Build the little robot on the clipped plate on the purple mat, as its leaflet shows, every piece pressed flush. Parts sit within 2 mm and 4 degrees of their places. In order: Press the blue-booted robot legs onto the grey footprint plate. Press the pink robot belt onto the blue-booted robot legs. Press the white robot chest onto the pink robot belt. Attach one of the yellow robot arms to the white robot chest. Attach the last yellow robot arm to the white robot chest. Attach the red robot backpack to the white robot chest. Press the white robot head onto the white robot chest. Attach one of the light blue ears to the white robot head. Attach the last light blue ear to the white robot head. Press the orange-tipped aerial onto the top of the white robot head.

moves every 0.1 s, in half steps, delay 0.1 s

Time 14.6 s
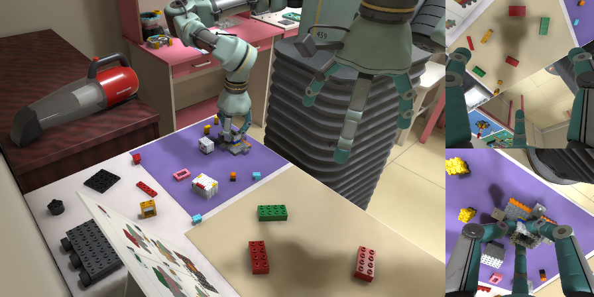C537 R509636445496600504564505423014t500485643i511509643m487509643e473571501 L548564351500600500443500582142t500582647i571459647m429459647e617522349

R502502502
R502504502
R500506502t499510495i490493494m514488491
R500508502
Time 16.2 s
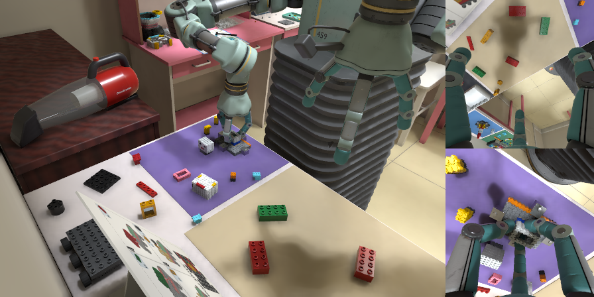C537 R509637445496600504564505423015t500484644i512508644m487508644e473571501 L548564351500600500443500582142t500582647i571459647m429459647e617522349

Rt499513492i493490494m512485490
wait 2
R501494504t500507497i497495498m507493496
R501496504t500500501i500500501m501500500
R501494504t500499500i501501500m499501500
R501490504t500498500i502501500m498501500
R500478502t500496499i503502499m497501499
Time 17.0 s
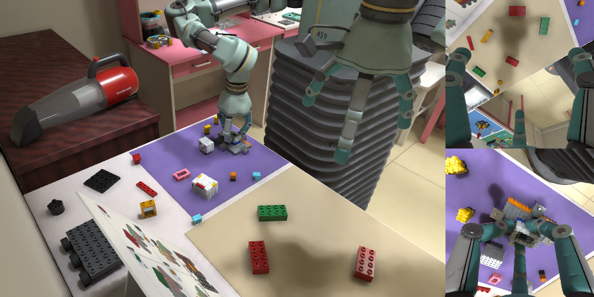C537 R509636445496600504564505423019t500482644i513509645m484510645e473571501 L548564351500600500443500582142t500582647i571459647m429459647e617522349

R500464502t500494501i506503500m496502500
R500458502t500494502i507504501m495503501
R500460502t500495502i506503500m497503500
R502476502498500498500i504502501m497502501
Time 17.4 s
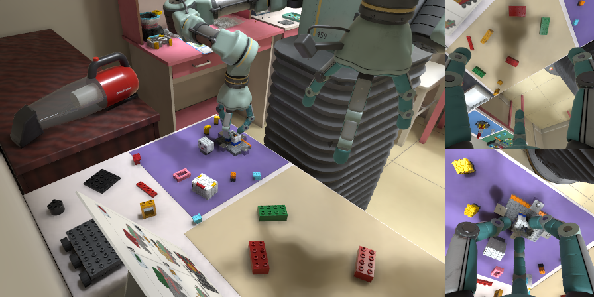C537 R509630445496600504564505423034t500475646i522513646m478513646e472567501 L548564351500600500443500582142t500582647i571459647m429459647e617522349

R502488498496500497500t500502501i498498501m503499501
R502498498493500495500t500510501i491495501m509495501
R504502498495500495500t500511500i490494500m510494500
R502500500496500497500t500501500i497499499m503498499
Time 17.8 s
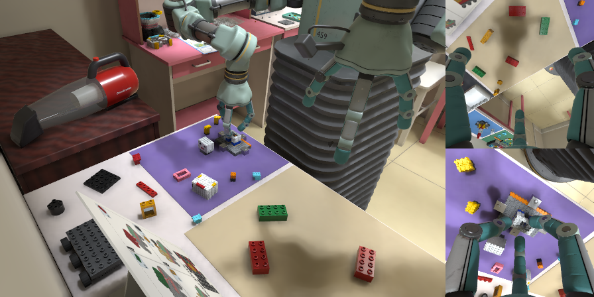C537 R510629444498600501564502423026t500480647i519511647m482511647e472567502 L548564351500600500443500582142t500582647i571459647m429459647e617522349

Rt500505498i492496497m508495497
R502498502t500501500i499499500m501499500
Rt500505499i494497498m506497498
Rt500501501i500500501m501500501
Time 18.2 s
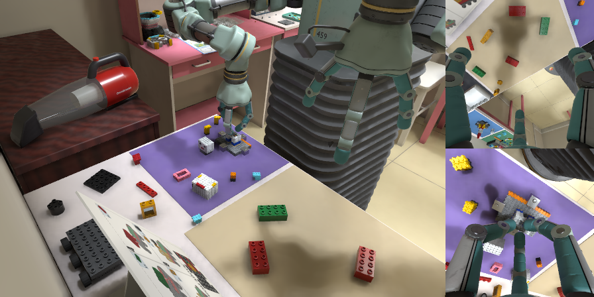C537 R510629444499600500564500423014t500485646i513508646m487507646e472568503 L548564351500600500443500582142t500582647i571459647m429459647e617522349

Rt500503501i497498501m502499501
Rt500501500i500500501m500499500
Rt500505498i493496497m507496497
Rt500502499i498499499m502499499
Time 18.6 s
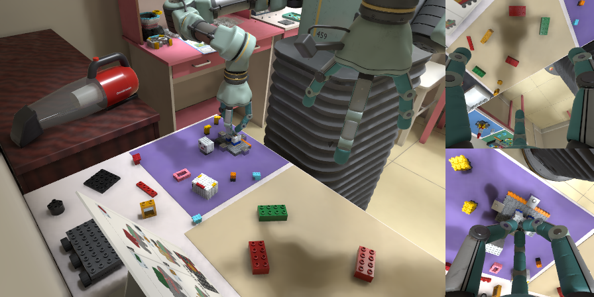C537 R510630444499600500564500423009t500488646i511507646m489506646e472568503 L548564351500600500443500582142t500582647i571459647m429459647e617522349

Rt500505498i494496497m506497497
R500500502t500497502i503501502m497502502
R500504502t500501499i498499499m502499499
R500510502t500498501i502502502m497502502
R500514502t500499501
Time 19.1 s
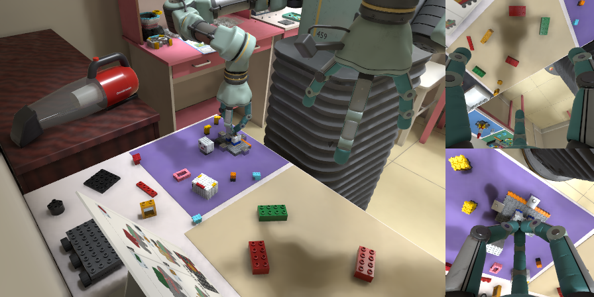C537 R510630444499600500564500423003t500490645i508505645m492504645e472569503 L548564351500600500443500582142t500582647i571459647m429459647e617522349

R500516502
R500520502i502501501
R500522502t500497502i503501502m497501502
R500524502
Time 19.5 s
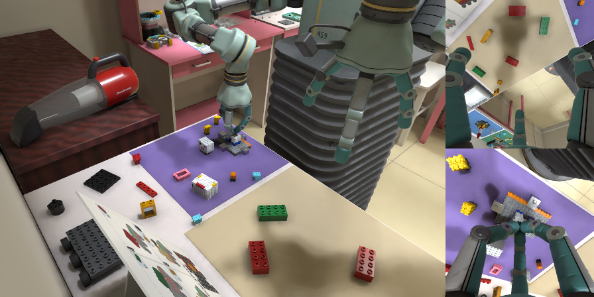C537 R510631444499600500564500423003t500490645i508505645m492505645e472569503 L549564352500600500443500582142t500582647i571459647m429459647e617522349

Ri504502502m496502502
Rt500495503
R501524504i505503503m495502503
Rt500494504i506503503
Rm494502504
R500522502t500493504m494503504
R500508502t500492504i507504503m493503504
R500494502
R501484504500500498500t500491505i508504504m492504504
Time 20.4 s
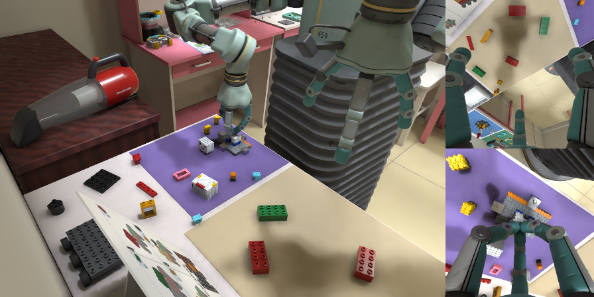C537 R510631444499600500564501423004t500490646i509505646m492505646e472569502 L548564351500600500443500582142t500582647i571459647m429459647e617522349

R500478502t500488504i510505503m490505503
R493470495t500489499i512507500m485508500
R482468482500498500500t500489497i511507498m488507498
R456472453500488500500i507504498m493505498
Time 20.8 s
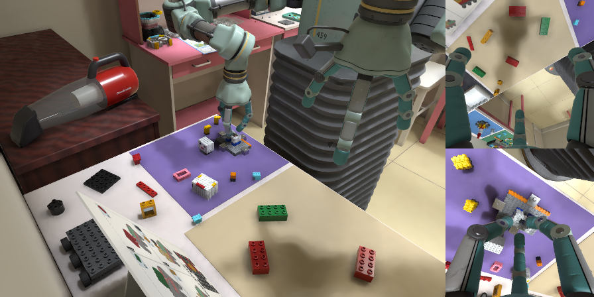C537 R509628444500600500564500423027t500478650i519510649m481510649e472567502 L548564351500600500443500582142t500582647i571459647m429459647e617522349

R430480426500474500500i503502499
R414492408500462500500
R409502403500456500500
R409514405500454500500
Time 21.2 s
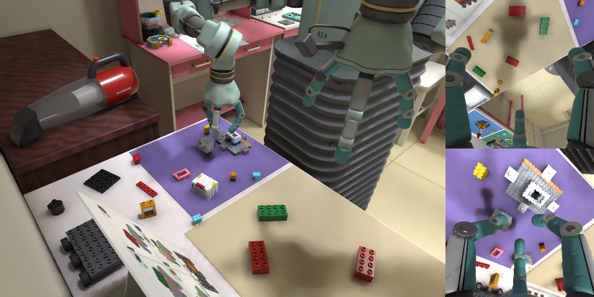C537 R500625432500600500573500432042t500471647i525514647m475515647e472562497 L548564351500600500443500582142t500582647i571459647m429459647e617522349

R414520406498454500500
R423528421498466500500
R440530437498478502500
R461530461
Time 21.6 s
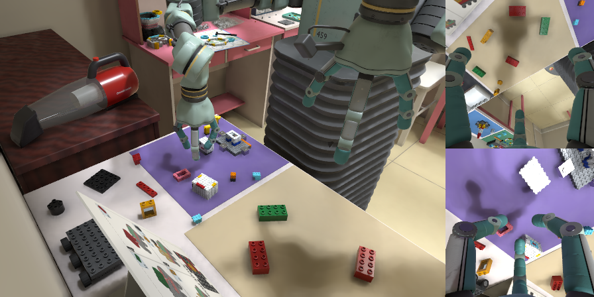C537 R483629414501600501589500454043t500471647i525514647m475515647e478561482 L548564351500600500443500582142t500582647i571459647m429459647e617522349

R479524480
R493514495
R498504500498500500500
hold
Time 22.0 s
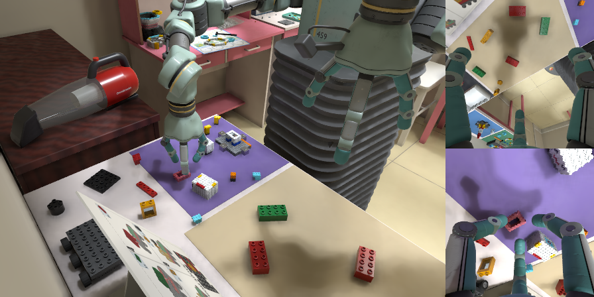C537 R479633409500600501590500457043t500471647i525514647m475515647e480563479 L548564351500600500443500582142t500582647i571459647m429459647e617522349

hold
hold
R500508502
R500516502
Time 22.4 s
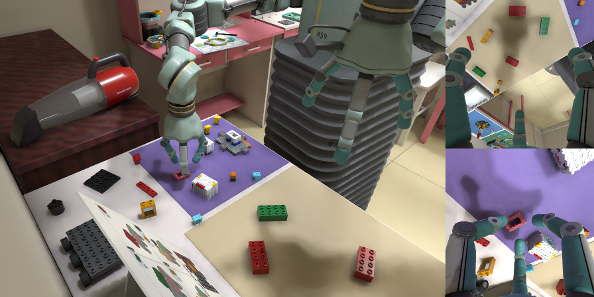C537 R479633409500600500590500456043t500471647i525514647m475515647e480563479 L548564351500600500443500582142t500582647i571459647m429459647e617522349

R500526502
R500528502
R501526504
R501522504
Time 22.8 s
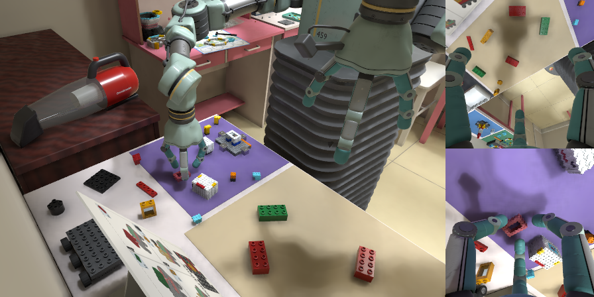C537 R479638409500600500590500457043t500471647i525514647m475515647e481566479 L548564351500600500443500582142t500582647i571459647m429459647e617522349

R501514504
R500510502
hold
hold
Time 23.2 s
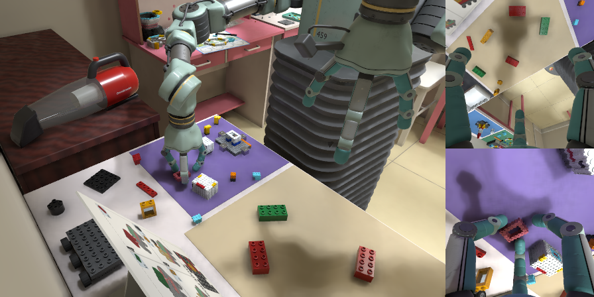C537 R479640409500600500590500456042t500471647i526514647m475515647e481568479 L548564351500600500443500582142t500582647i571459647m429459647e617522349

hold
Rt500505500i496498500m504497500
Rt500513500i489494500m510494500
Rm511494500
Rt500504498i494497498m505497498
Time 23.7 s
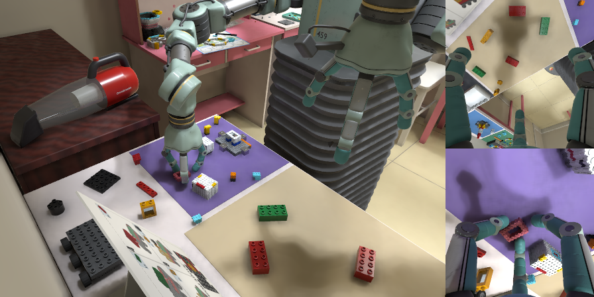C537 R479640409500600500590500457035t500476647i523513647m478513647e481568479 L548564351500600500443500582142t500582647i571459647m429459647e617522349

Rt500509495i489494494m513491493
Rt500516491i483491489m521487487
Rt500517491i483490489m521486487
Ri486492491
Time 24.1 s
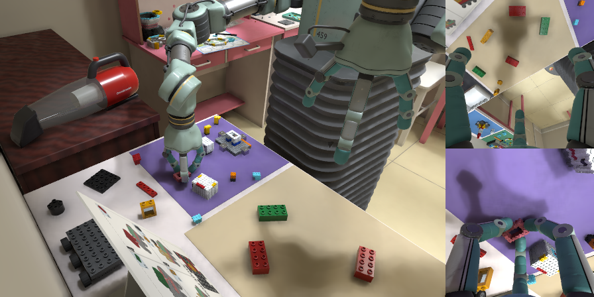C537 R479641409500600500590500456022t500480646i513507644m482512646e481568479 L548564351500600500443500582142t500582647i571459647m429459647e617522349

Ri487493492m519484488
Ri490493494m515483490
Rm514482490
hold
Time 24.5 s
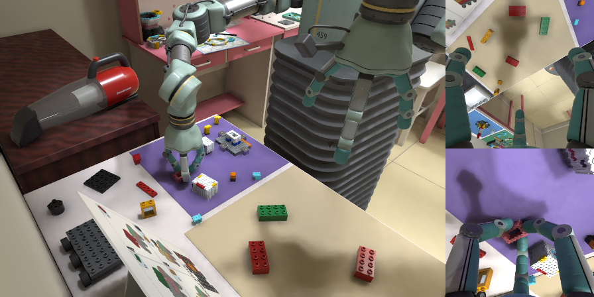C537 R479641409500600500590500456019t500480645i511507643m486513645e481568479 L548564351500600500443500582142t500582647i571459647m429459647e617522349

R501496504m514481489
R503480508
R507462511500496500500
R519442526498474500500
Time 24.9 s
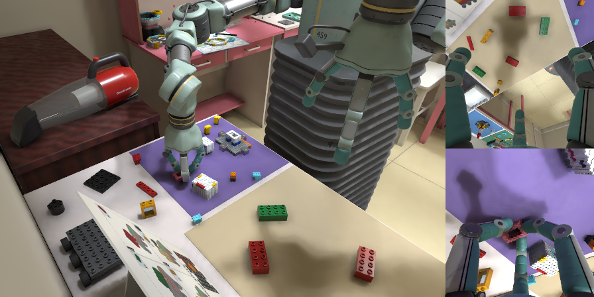C537 R479640409500600500590500457019t500479646i511507642m485512645e481568479 L548564351500600500443500582142t500582647i571459647m429459647e617522349

R533434540498448498500i492494495m514481489
R543440551498426498500
R545454555498418498500
R547468554498414498500
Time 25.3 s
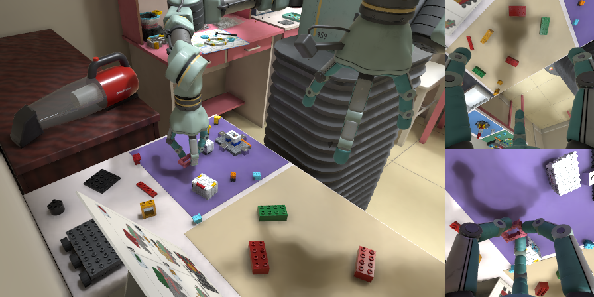C537 R483630415500600499598499480019t500479646i511506642m484511645e477560485 L548564351500600500443500582142t500582647i571459647m429459647e617522349

R547476556496414499500
R547482556496412499500i493494496m514480488
R548486558496412501500
R550490558496412501500
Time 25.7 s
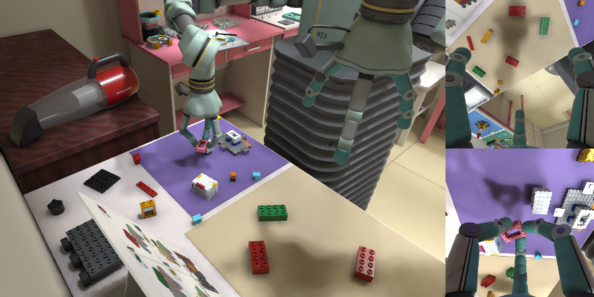C537 R491626424502600497595499532019t500479646i510506642m484511645e473555493 L548564351500600500443500582142t500582647i571459647m429459647e617522349

R550494558496412501500t500518492i494495497
R550500560496414501500
R550504560496418501500
R552512562496436501500
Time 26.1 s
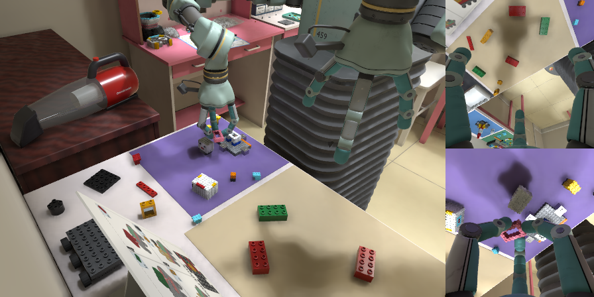C537 R500625434503600496565501576019t500478646i510505643m483510645e471552500 L548564351500600500443500582142t500582647i571459647m429459647e617522349

R550518558498458500500t500519490i496496497m514481488
R538524546
R524522527
R512514513
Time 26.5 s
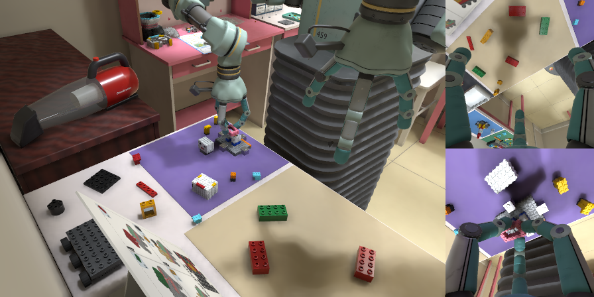C537 R508628444503600495539503592020t500478646i511505643m483510645e470552505 L548564351500600500443500582142t500582647i571459647m429459647e617522349

hold
Rt500519491i496496498m514480488
R501498504
hold
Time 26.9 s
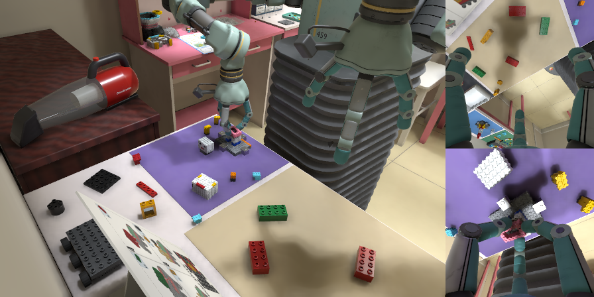C537 R509630445504600495539503592020t500479646i511505643m483510645e470554505 L548564351500600500443500582142t500582647i571459647m429459647e617522349

R501498504498498500500
R499502504496488501500
R497504504494478501500i497496498
R497506506494478501500
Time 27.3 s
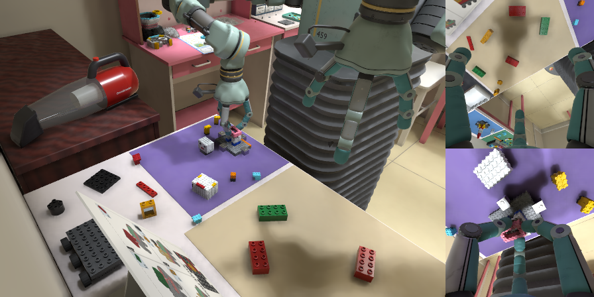C537 R509630445504600495537504593020t500479646i511505643m483510645e470554506 L548564351500600500443500582142t500582647i571459647m429459647e617522349

R499506504
R501508504
R502508502
hold
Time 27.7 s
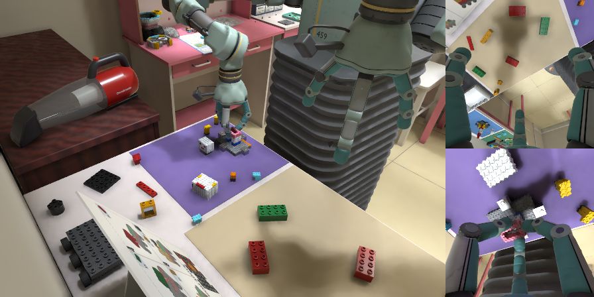C537 R509631446504600493528506596020t500479646i511505643m483510645e469554507 L548564351500600500443500582142t500582647i571459647m429459647e617522349

hold
Ri497497499m515480488
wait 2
R500500502
R500496502
R500492502
R502492502
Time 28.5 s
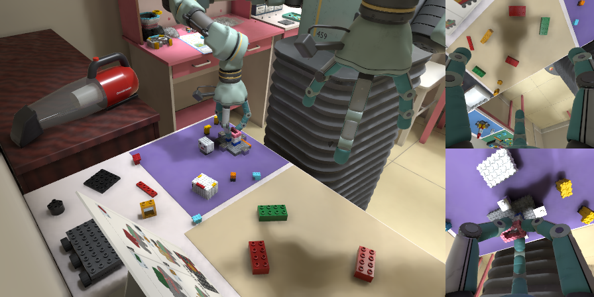C537 R509631446504600492528506596020t500479646i512505644m483510645e469554507 L548564351500600500443500582142t500582647i571459647m429459647e617522349

R502492502
hold
hold
R500496502t500510496i498499499m509491495
Rt500501500i499500500m501500500
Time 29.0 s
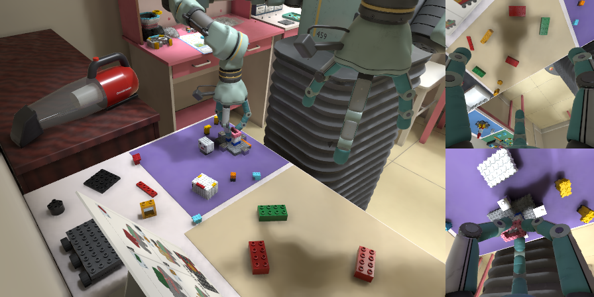C537 R509631446504600493528506596020t500478646i512505644m483510645e469554507 L548564351500600500443500582142t500582647i571459647m429459647e617522349

Rt500499500i501501500m499501500
R500492502t500497500i503501500m498500500
R502484504t500497500i504502500m497500500
R502478504t500498499m497500499
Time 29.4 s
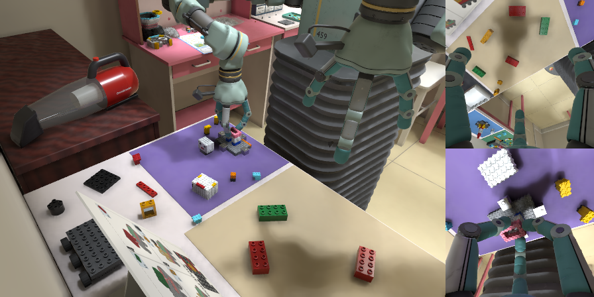C537 R508631446504600493528506596024t500476646i513506644m481512646e469554507 L548564351500600500443500582142t500582647i571459647m429459647e617522349

R502476504i502501500
R500478502t500499500i506504501m498501500
R502486498504500503500i506505502
R505494493509500505500t500502501i499501502m501500501
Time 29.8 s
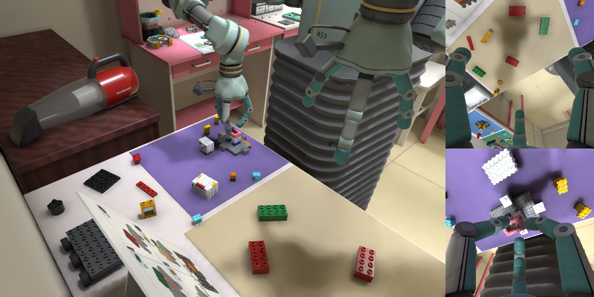C537 R509627446504600493528506596032t500474646i518509645m478512645e469551507 L548564351500600500443500582142t500582647i571459647m429459647e617522349

R509500491511500507500t500510501i493497502m508495501
R509500491511500507500t500511501m509495501
R507498495t500505500i495498500m509495500
R504498499504500501500t500505500
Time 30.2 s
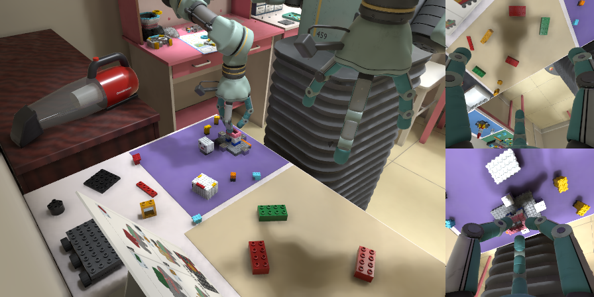C537 R510627444501600498528502596020t500481647i515508647m483510647e471550501 L548564351500600500443500582142t500582647i571459647m429459647e617522349

Rt500504498i495497498m504498498
Rt500504500i497499500m503499500
Rt500502499i497498499m503499499
Rt500505498i494496497m507496497
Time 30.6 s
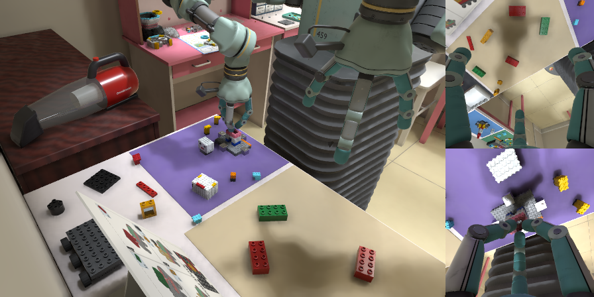C537 R510627444500600500528500596009t500487646i510506646m489506646e471549500 L548564351500600500443500582142t500582647i571459647m429459647e617522349

Rt500501499i498499499m501499499
Rt500504498i494497497m505497497
R500500502t500498501i501501501m499501501
R500504502t500503499i496498498m504498498
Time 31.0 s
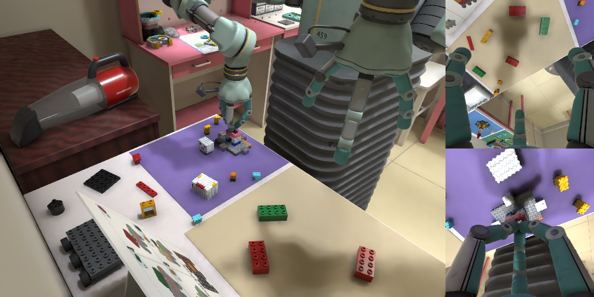C537 R510627444500600500528500596001t500490645i507503645m493504644e471549500 L548564351500600500443500582142t500582647i571459647m429459647e617522349

R500510502t500506497i491495494m509495495
R502514502t500508496i489494493m510494494
R502516502t500497502i504503502m496502502
R502518504m496503503
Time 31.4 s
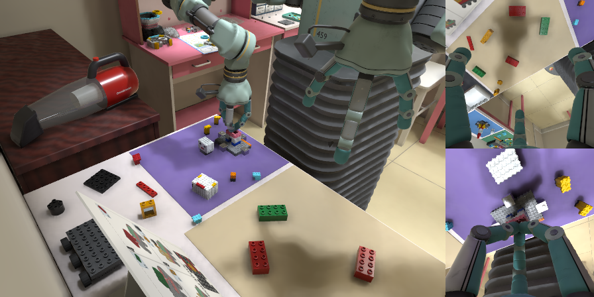C537 R510628444500600500528500596000t500492643i506503644m494503644e471550499 L548564351500600500443500582142t500582647i571459647m429459647e617522349

R503520506t500495504
R503522506t500496502i499499500m500499500e499512496
Rt500501500i494496497m505496497e501510496
Rt500504498i490493494m509494494
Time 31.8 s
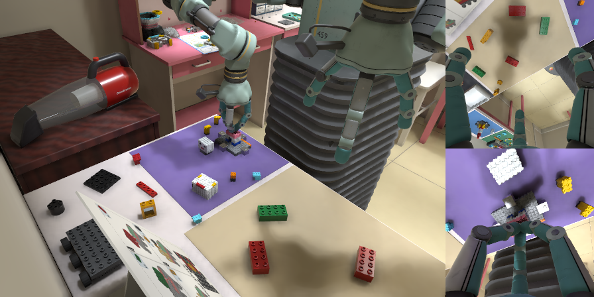C537 R510629443499600499528501596000t500493643i506504645m494504644e471550499 L549564351500600500443500582142t500582647i571459647m429459647e617522349

Rm509494495
Ri490493494m509494495
hold
R503520508
R503522508
R503524508
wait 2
R503506508
R503490508
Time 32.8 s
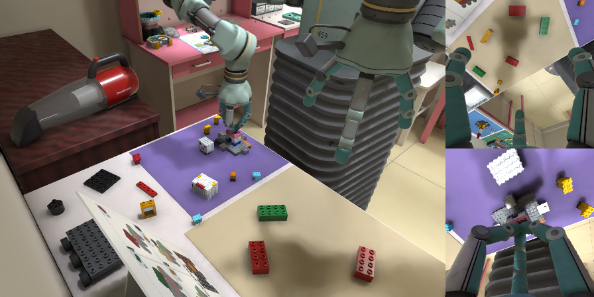C537 R510629443499600499528501596000t500494642i506504644m494504644e471550499 L549564351500600500443500582142t500582647i571459647m429459647e617522349

R503480506
R502472502t500502500i494497497m506497497
R499466490t500495501i501501499m499501499
R493466475500504500500t500482503i515509502m485509502
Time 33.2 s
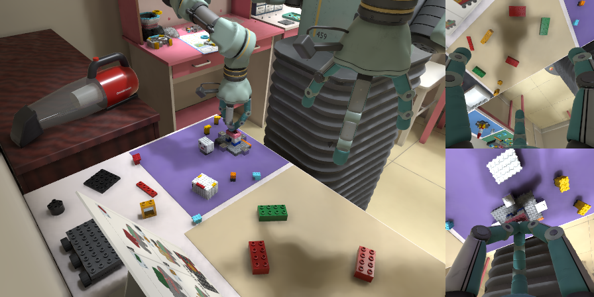C537 R510627444500600500528500596000t500492644i506503645m494503644e471548499 L548564351500600500443500582142t500582647i571459647m429459647e617522349

R480470440500522500500t500475502i523514502m477514502
R470476409500542500500t500478501i522513502m478513502
R464486392500562500500t500488500
R464494390500572500500
